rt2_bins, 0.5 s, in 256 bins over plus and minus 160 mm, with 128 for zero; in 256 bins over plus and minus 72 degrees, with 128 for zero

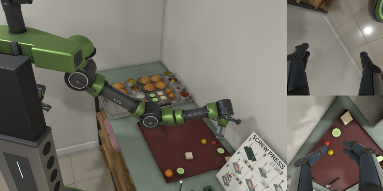R 315 -868 977, -1 -6 -100, -99 13 0, 39, tips 0 -29 145, 12 28 147, -12 27 146. L 414 293 735, 37 7 -93, -93 11 -36, 126, tips 0 75 145, 12 -74 147, -12 -74 147. Base. Camera -820 -727 2002, 78 20 -59, 26 -96 3

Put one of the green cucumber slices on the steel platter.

0 124 118 128 128 128 127 176 128 128 128 128 128 128 128 128 128 128 128 128 128 128 128 0 128 128 128 128 128 128 128 128 128 128 128 128
